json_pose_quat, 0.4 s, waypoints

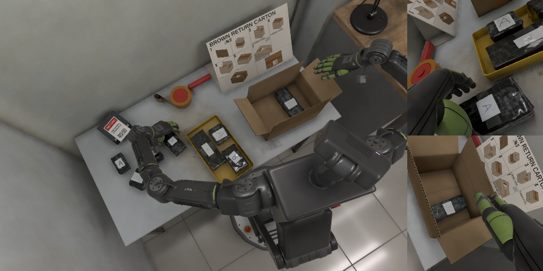R 365 -305 330, -20 -20 -96, 69 66 -29, 30, tips 55 104 74, 27 143 97, 4 153 102, -17 145 97, -40 123 85. L 446 430 57, -14 -6 -99, -42 91 1, 90, tips 15 6 124, 21 -100 125, 4 -100 126, -13 -100 122, -27 -96 106. Base. Camera -25 319 1482, 29 -3 -96, -31 -95 -6
{"right": {"position": [0.365, -0.305, 0.330], "rotation": [0.052, -0.389, -0.910, 0.135], "gripper": 0.030, "thumb": [0.055, 0.104, 0.074], "index": [0.027, 0.143, 0.097], "middle": [0.004, 0.153, 0.102], "ring": [-0.017, 0.145, 0.097], "little": [-0.040, 0.123, 0.085]}, "left": {"position": [0.446, 0.430, 0.057], "rotation": [0.074, 0.214, -0.974, 0.013], "gripper": 0.090, "thumb": [0.015, 0.006, 0.124], "index": [0.021, -0.100, 0.125], "middle": [0.004, -0.100, 0.126], "ring": [-0.013, -0.100, 0.122], "little": [-0.027, -0.096, 0.106]}, "base": [0.000, 0.000, 0.000]}

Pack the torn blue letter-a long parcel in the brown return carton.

{"right": {"rotation": [0.052, -0.389, -0.910, 0.134], "middle": [0.004, 0.154, 0.102], "ring": [-0.018, 0.145, 0.097]}, "left": {"position": [0.446, 0.430, 0.024], "rotation": [0.074, 0.215, -0.974, 0.013], "gripper": 0.091, "thumb": [0.015, 0.006, 0.125], "little": [-0.028, -0.099, 0.105]}}
